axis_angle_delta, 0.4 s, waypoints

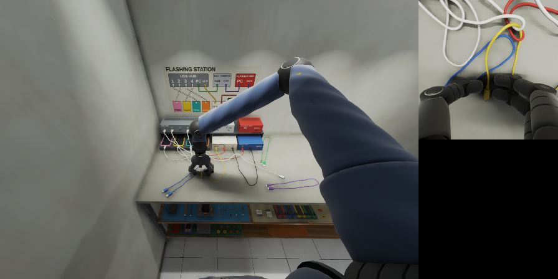R 686 -50 4, -1 0 -100, -13 -99 0, 18, tips 0 -21 159, 15 20 160, -15 19 160. Base. Camera 142 -17 753, 75 -11 -65, -15 -99 0

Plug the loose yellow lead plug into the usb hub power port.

position: 0.0 -0.1 0.0; rotation: 0.02 0.03 -1.00 1.6; gripper: 0.6; thumb: 0.0 0.6 0.0; index: 0.0 -0.7 0.0; middle: 0.0 -0.7 0.0
base: 0.0 0.0 0.0
